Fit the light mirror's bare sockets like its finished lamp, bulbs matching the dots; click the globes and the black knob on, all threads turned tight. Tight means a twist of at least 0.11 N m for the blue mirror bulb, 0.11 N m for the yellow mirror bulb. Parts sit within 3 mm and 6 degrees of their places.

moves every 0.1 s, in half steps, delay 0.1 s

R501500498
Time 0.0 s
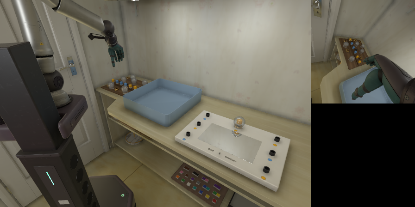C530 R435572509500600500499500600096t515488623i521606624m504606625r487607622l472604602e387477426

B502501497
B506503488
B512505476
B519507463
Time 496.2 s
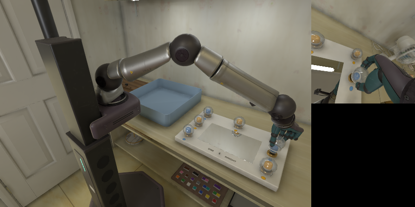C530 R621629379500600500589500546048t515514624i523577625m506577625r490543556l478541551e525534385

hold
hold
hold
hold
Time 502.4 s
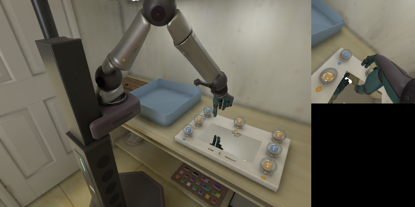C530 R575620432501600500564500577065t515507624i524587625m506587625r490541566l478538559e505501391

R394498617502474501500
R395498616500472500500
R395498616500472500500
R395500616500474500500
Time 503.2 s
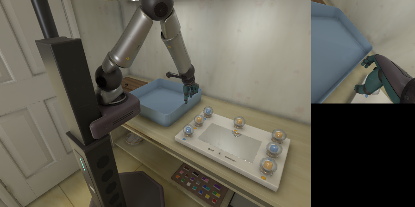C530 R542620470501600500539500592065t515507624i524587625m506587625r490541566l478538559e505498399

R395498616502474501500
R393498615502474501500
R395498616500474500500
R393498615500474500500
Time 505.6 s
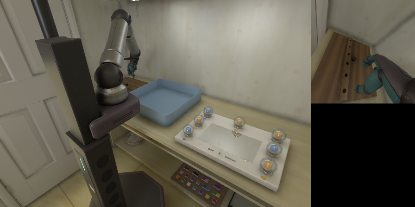C530 R444620582500600499455500589065t515507624i524587625m506587625r490541566l478538559e456514490

R411558595502474501500
R425578578502476501500
R450584553502482501500
R473576528502488501500
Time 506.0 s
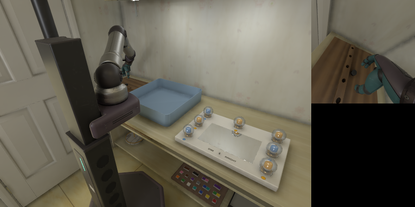C530 R430628598500600499443501582065t515507624i524587625m506587625r490541566l478538559e447534500

R487552511
hold
hold
hold
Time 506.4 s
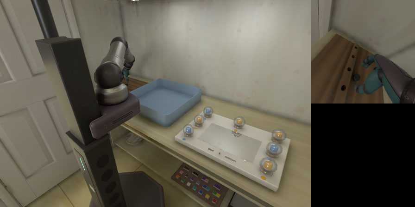C530 R426639602500600499439500579065t515507624i524587625m506587625r490541566l478538559e447547504

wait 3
R502498496
R505496496
hold
hold
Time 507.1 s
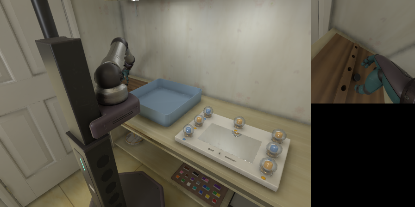C530 R426639602500600500439500579065t515507624i524587625m506587625r490541566l478538559e447547504

R500498496
hold
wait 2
R502502496t500513500i500488500m500488500
R502506496
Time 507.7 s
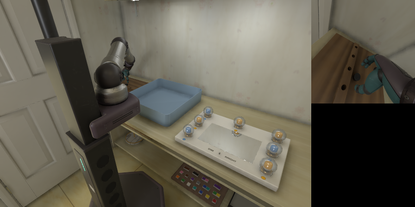C530 R426639602500600500439500579064t515507624i524586625m506586625r490541566l478538559e447547504

R502510496t500512500i500489500m500489500
R501512498t501509499i499496500m500496499l501501500
R499512497t500501500i500498500m500498500
R499512497t500508499i500493499m500493499r500500499
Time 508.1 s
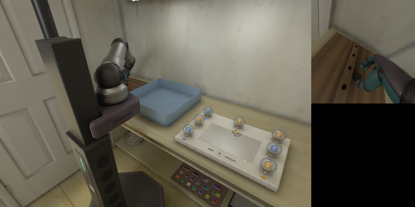C530 R427641602500600500439500579035t516523624i523573625m506573625r490541566l479539559e447548504

R500514496t501521494i499487497m500487496r500500497l500500498
R500516496t500498500i500501500m500501500r500499501l500500501
R501522498l500500501
R501526498t499487503r500500502
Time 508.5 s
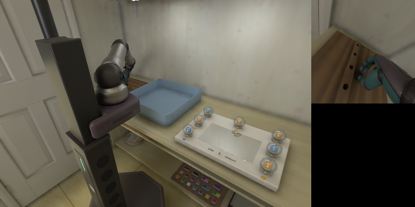C530 R427644602500600500439500579029t516526623i523570625m506570625r490540566l479539559e447550504

R501522498
R500514496
hold
hold
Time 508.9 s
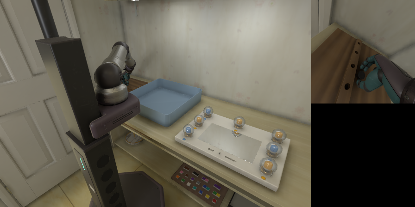C530 R427647602500600500439500579036t515521624i524572625m506572625r490540566l479539560e448553505

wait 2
Rt500506500i500495500m500495500
hold
Rt500505500i500495500m500495500
Rt500504500i500495500m500495500
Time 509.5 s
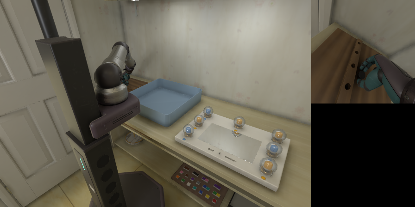C530 R427647602500600500439500579028t515525624i524568625m506568625r490540566l479539560e448553505

Rt500504500i500495500m500495500
Rt500499500i500495500m500501500
Rt500505499i500498500m500498499
Rt501517495i499494498m500493497r500500498l500500498
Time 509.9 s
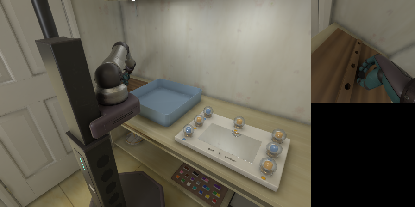C530 R427647602500600500439500579023t515526625i524564626m506566626r490540566l479539560e448553505

Rt502523493i498492497m500490496r500500497
Rt502520494i498491497r500500497l501500497
R501496498i498490497m500489496r500500497
Rt502519494i499490497r500500497l501501498
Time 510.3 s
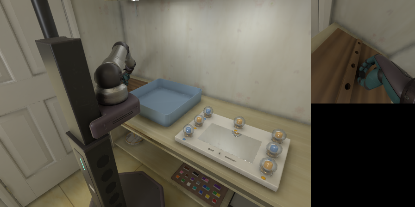C530 R427647602500600500439500579020t515529624i523563625m506565625r490540563l479539557e448553505

R501486498r500500497l500500498
R500472496
R502444492t502520494i498491497r500500497l500500498
R507414483501504498500
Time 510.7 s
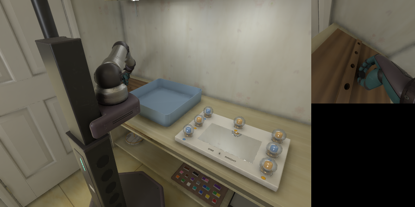C530 R427646602500600500439500579020t515529624i524563625m506565625r490540560l479540555e448552505

R521394466501508498500r500501498l500501498
R535386444500512500500
R552398419500512500500e521356445
R563418398500514500500t503523492i498490496m499488495r499501499l500501499
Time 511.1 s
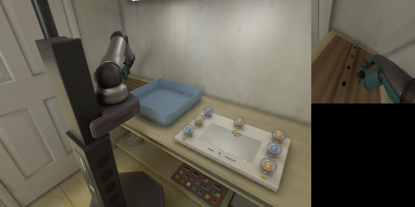C530 R429631598500600500441500581020t515529624i524563625m506565625r491541558l479541552e449535501

R571442384500514500500t503525491i498488496m499487495
R577464373500514500500t504528489i498487495m499486494r500501499l500501499
R579480370498512499500r500501499
R580490368498512499500t503527490
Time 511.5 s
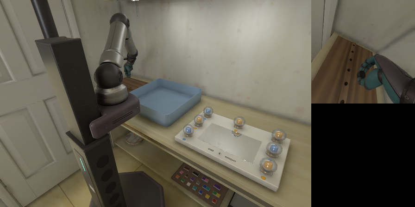C530 R440621582500600501448499586019t515530624i524563625m505565625r490542557l478542552e456514490

R580496368497512501500r500501499
R580498368497512501500e583448425
R581498369498514499500e586456419
R581498369500514500500e589462414
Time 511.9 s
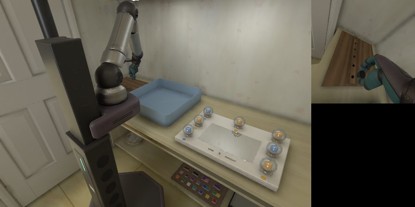C530 R454619559500600500455500589019t516530624i524563625m505565625r490543556l478542551e474501475

R580500368500514500500e594470408
R580500368500512500500e595478402
R580500368498512499500e593484394
R581500369498512499500t501519494i498491497m501489496e588490386
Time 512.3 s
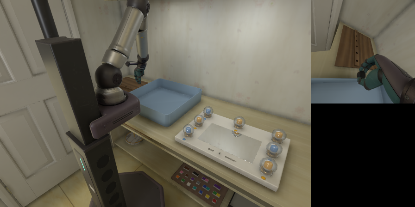C530 R466619541500600501461499592019t516530624i524563625m505565625r490543556l478542551e485498463

R581498369500514500500e580492380
R581498369499514502500t501520493i498490497e566494376
R581500369499514502500e551494375
R581500369500514500500e534492377
